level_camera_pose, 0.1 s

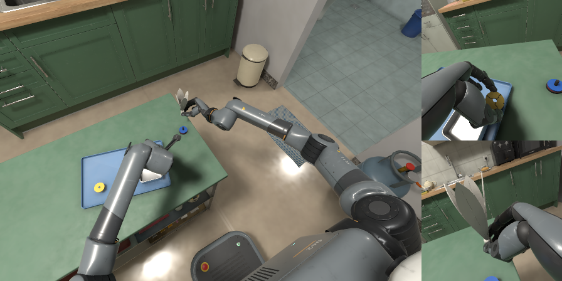R -72 748 563, -82 57 0, -5 -6 100, 6, tips 17 35 123, 25 59 126, 6 57 124, -14 43 57. L -156 749 364, 23 93 29, 87 -6 -50, 19, tips 16 -22 123, 26 -70 124, 6 -45 63, -14 -42 57. Base. Camera 834, 6 87 49, 100 -6 0
R482687391418557500495494600006t500500500i500500500m500500500r500500500 L461687341523593529587494450019t500500500i500500500m500500500r500500500 B500500500

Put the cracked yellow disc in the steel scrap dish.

R482687391418557500495494600000t506529488i498480492m500486493 L456689331512597521590498457004t502488498i499512497r500501500
